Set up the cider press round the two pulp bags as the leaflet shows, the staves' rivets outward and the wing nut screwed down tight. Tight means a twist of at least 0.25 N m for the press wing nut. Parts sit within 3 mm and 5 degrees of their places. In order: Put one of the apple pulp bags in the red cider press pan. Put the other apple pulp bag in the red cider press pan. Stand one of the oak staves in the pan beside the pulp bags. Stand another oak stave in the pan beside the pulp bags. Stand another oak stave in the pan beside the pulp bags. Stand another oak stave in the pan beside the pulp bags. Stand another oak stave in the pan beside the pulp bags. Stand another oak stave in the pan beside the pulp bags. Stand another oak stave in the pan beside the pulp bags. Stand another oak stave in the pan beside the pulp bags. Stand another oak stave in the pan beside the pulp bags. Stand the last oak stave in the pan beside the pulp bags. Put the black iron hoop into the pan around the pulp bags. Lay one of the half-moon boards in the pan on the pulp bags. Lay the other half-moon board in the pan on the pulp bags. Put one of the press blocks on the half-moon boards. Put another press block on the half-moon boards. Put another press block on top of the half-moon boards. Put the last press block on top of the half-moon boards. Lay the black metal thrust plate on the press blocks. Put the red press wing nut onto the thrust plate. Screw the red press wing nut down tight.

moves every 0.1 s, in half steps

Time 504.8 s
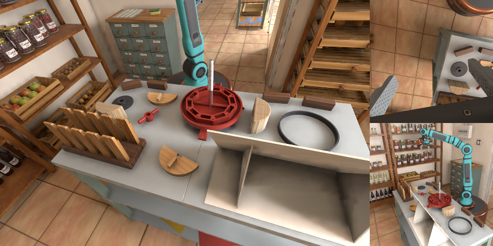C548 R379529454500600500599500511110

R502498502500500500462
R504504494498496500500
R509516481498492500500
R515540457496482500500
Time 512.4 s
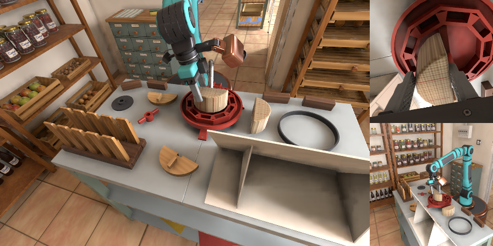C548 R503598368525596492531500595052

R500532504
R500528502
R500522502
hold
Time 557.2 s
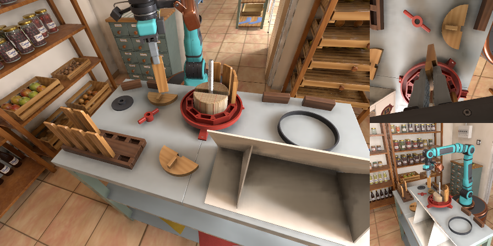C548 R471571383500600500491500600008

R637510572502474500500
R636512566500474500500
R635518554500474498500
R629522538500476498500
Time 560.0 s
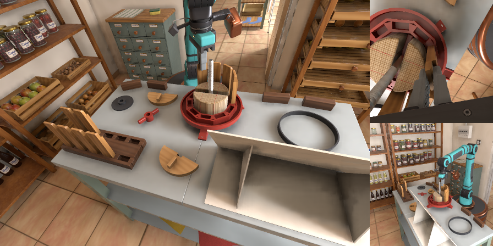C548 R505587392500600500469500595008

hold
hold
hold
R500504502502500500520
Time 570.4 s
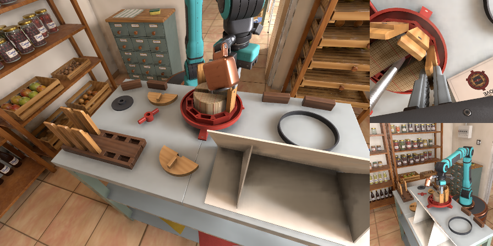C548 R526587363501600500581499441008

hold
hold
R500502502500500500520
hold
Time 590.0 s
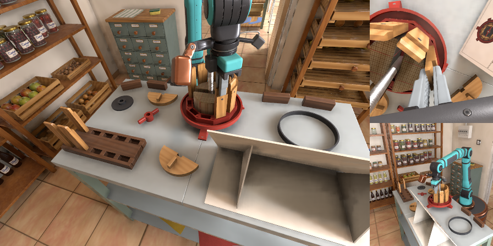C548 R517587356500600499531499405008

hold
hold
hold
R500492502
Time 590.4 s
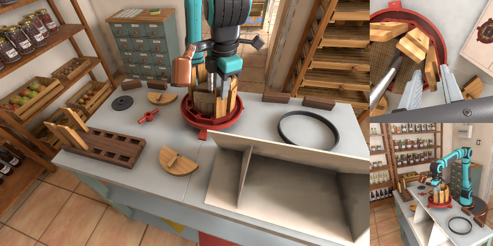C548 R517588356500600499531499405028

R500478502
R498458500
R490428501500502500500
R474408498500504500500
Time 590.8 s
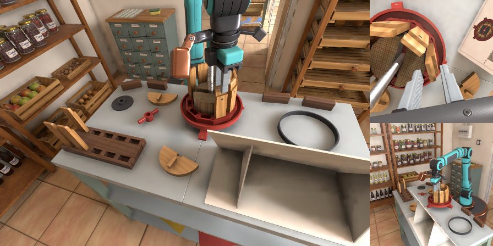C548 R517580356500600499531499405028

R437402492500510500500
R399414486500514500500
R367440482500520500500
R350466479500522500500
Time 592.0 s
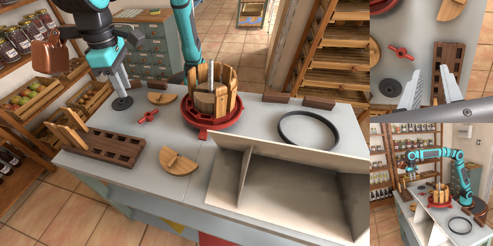C548 R447571344500600500495500400028

R344530477500522502500
R344532477500522500500
R346534479500524500500
R348536479500524500500
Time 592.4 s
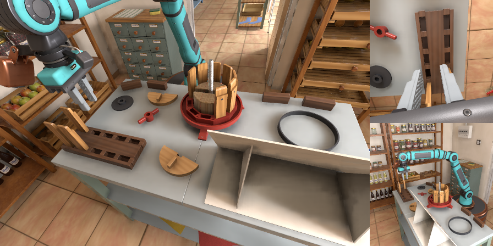C548 R421577340501600500482500402028

R352540479500522502500
R363544480500520502500
R393544484500516502500
R427538492500512502500
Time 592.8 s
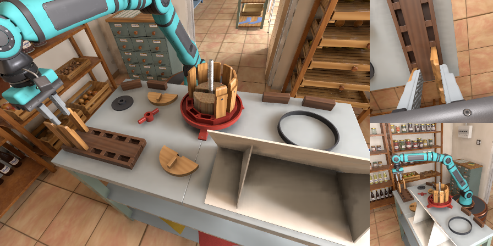C548 R399585336501600500471500404028

R466522498
hold
hold
R502496502
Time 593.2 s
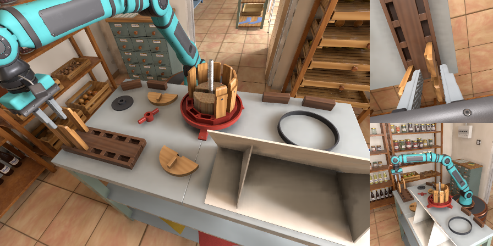C548 R396587336500600500469500405028

hold
R502498502
R502506500498500500500
R502516500
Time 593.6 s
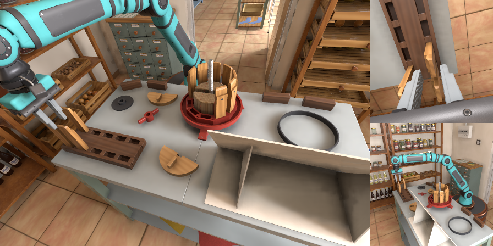C548 R396588336500600500469500405028

R502528500
R502534502
R502532502
R502526504
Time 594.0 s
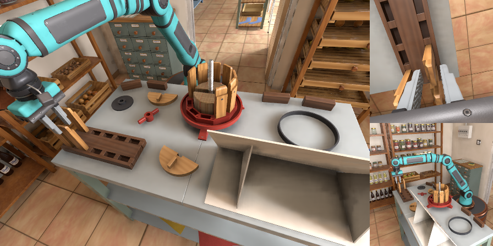C548 R396594336500600499469500405028

R500514502
R500506502500500500472
hold
R502498502
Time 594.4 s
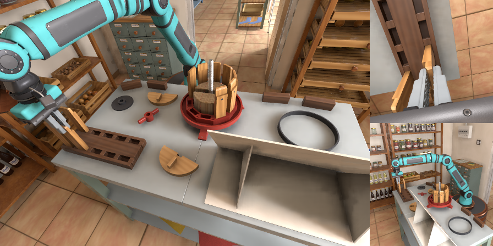C548 R396595336500600500469500405008

hold
R502494502
R502478502
R504456504
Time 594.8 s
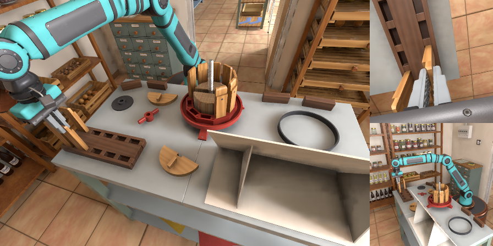C548 R396595336500600500469500405008

R510420507500494500500
R523392511500486500500
R551386519500472500500
R578396529500458500500
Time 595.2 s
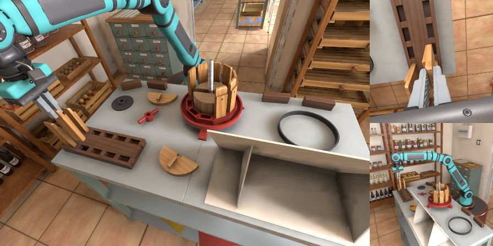C548 R401578337500600500479500402008

R602422538500444500500
R615444545500434500500
R621470547500430500500
R623484547500430500500
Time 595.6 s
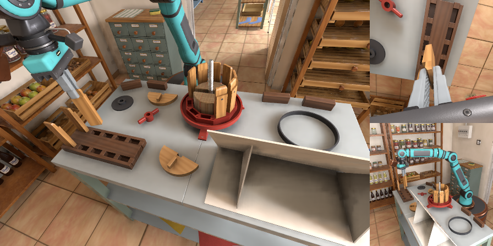C548 R417570344500600500511500401008

R625494547500430500500
R625500547500430500500
R625502549498430498500
R623502551500430498500
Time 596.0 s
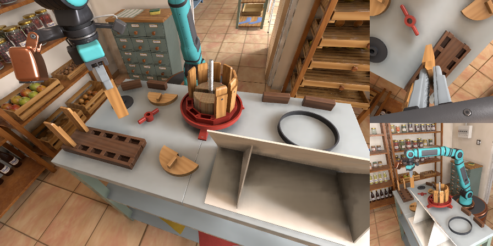C548 R440570352499600500555500416008

R623502551500430498500
R623502553500430500500
R623504553500430500500
R623502555500430498500
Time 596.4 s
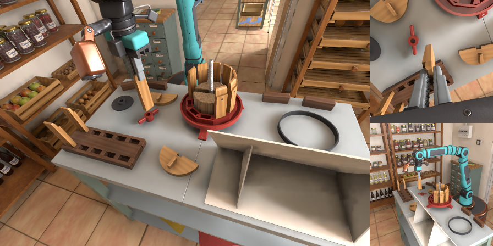C548 R461571361499600500584501446008

R622504557500430498500
R620506557500430498500
R620512557500434498500
R615520551500440498500
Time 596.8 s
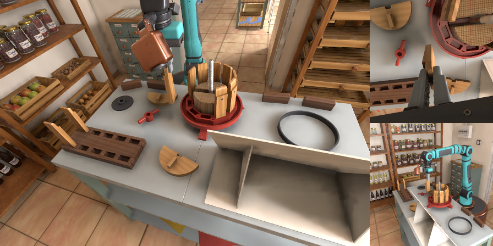C548 R481573370499600500599500483008

R594526538500456498500
R568528524500472498500
R537518512
R516510505
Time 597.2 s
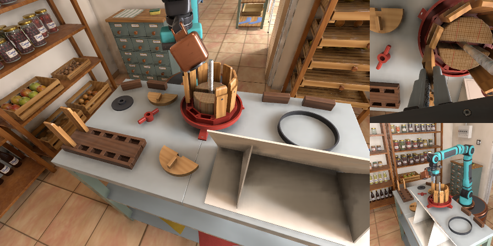C548 R492577374500600500600500500008

R504500502500500500500
hold
hold
hold
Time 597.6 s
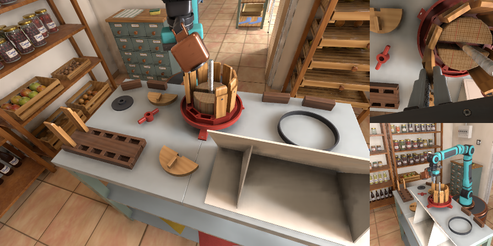C548 R492577374500600500600500500008

hold
hold
hold
hold
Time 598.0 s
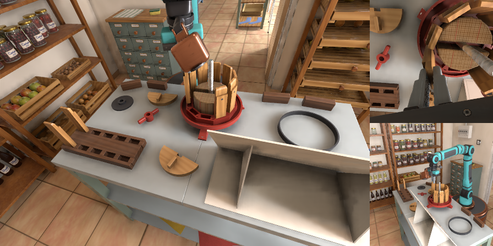C548 R492577374500600500600500500008

R502510502
R502520502
R502528502
R502526502
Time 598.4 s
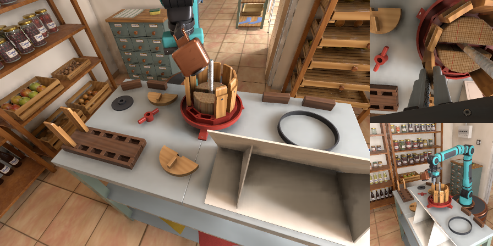C548 R492581374500600500600500500008

R502528502
R500530502
R500528502
R500522502
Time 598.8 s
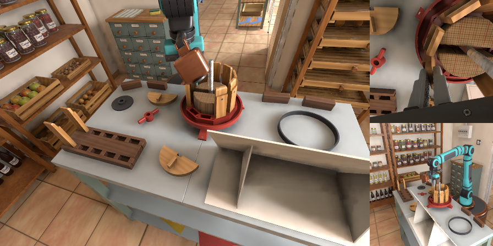C548 R492586374500600500600500500008

R500512502
hold
hold
R500504500500500500520
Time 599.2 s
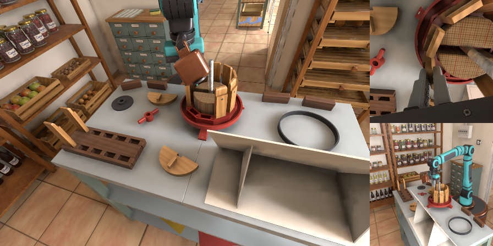C548 R492587374500600500600500500008

hold
hold
hold
R500492504
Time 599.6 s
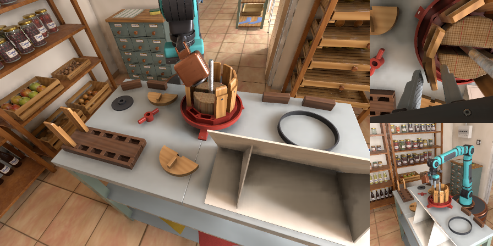C548 R492588374500600500600500500028

R500478502
R500456502
R490424501500496500500
R474402498500490500500
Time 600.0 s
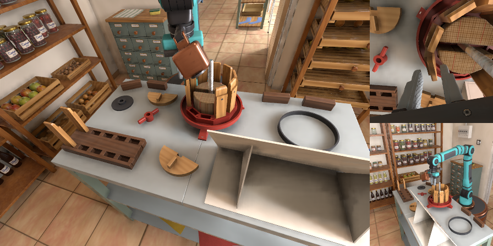C548 R491580374500600500600500501028

R437402492500478500500
R403418486500466500500
R371446482500456500500
R357470480500450500500
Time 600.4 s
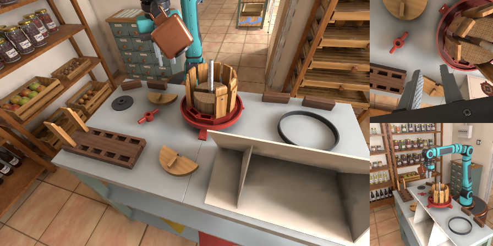C548 R475567371500600500598500520028

R351492481500448502500
R348508479500448502500
R350518479500448502500
R350524479500448502500
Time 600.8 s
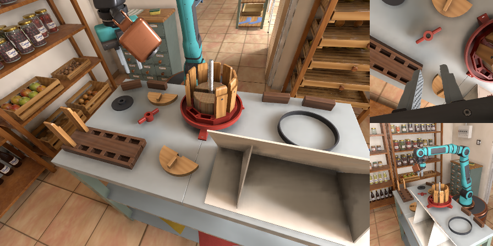C548 R450568367500600500587500549028

R352528479500448502500
R352532479500450502500
R352534479500450500500
R354536479500450500500
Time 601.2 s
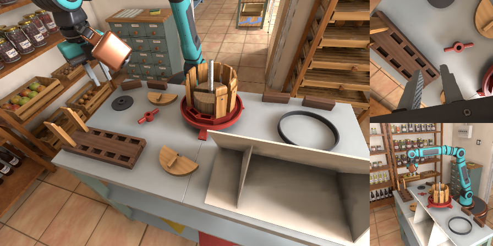C548 R425574363501600500569500573028

R354536479500450500500
R357538480500450502500
R359540480500450502500
R369544482500454502500
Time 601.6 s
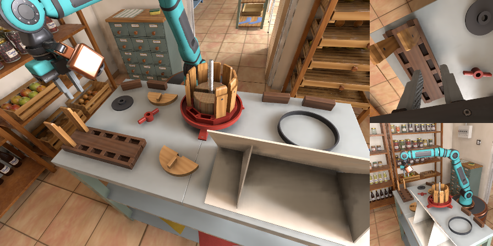C548 R403580359501600500548500588028

R395542486500464502500
R429536490500476502500
R464522496498486502500
hold
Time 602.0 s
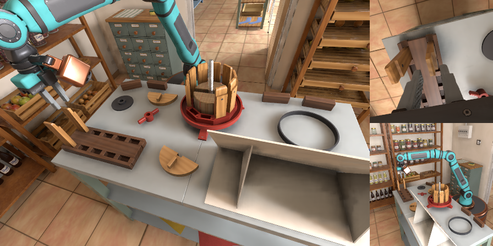C548 R388587357500600500531500595028

hold
hold
hold
R502506502502502500500
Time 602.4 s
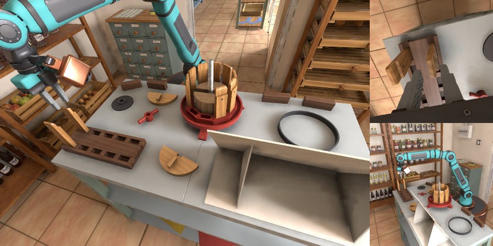C548 R388587357500600499531501595028

R502516504
R502530502
R502536502
R502534502
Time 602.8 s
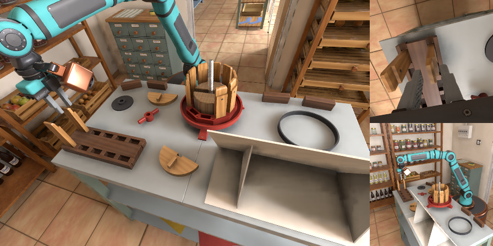C548 R388592357500600500531500595028

R502526502
R502514504
R500506502500500502472
hold
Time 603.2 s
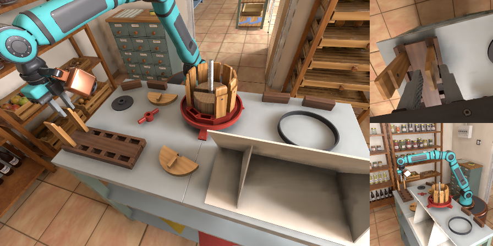C548 R388596357500600500531500595018

hold
R502496502
R502492504
R502478504
